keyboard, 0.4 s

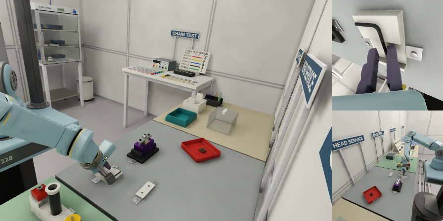R -165 477 537, 24 87 44, -45 50 -74, 14. Camera 498, 4 39 92, 99 -10 0

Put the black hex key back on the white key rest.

> a6 r25 s12
